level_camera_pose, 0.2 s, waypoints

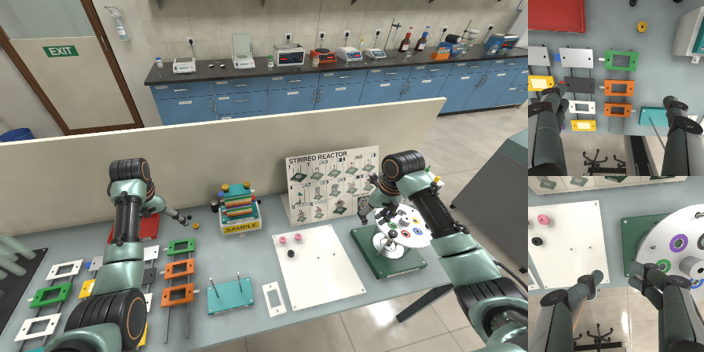R 353 581 424, 3 100 3, 98 -3 18, 34, tips 0 -26 146, 12 25 146, -12 25 147. L -332 592 405, 0 100 0, 98 0 21, 126, tips 0 75 145, 12 -74 147, -12 -74 147. Base. Head -12 42. Camera 795, 0 67 74, 100 0 0
R588645356503600503598497518034t500500500i500500500m500500500 L417648351500600500598500521126t500500500i500500500m500500500 B500500500 E500500

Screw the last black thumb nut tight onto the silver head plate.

R575651356500600504583498556034m500499500
